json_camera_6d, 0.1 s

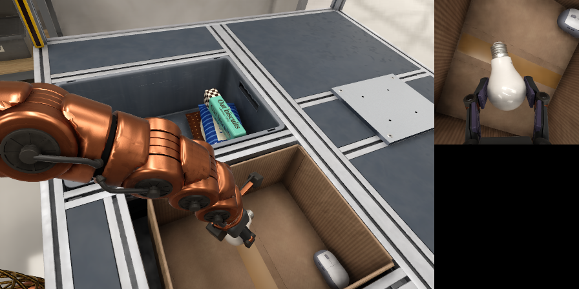R 45 201 640, 23 55 80, 75 42 -50, 58. Camera 778, 9 -65 -75
{"arm": {"position": [0.045, 0.201, 0.640], "rotation": [0.619, -0.717, 0.320, 0.752, 0.424, -0.504], "gripper": 0.058}}

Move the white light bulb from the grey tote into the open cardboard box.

{"arm": {"position": [0.049, 0.207, 0.649], "rotation": [0.619, -0.717, 0.321, 0.753, 0.424, -0.503], "gripper": 0.055}}
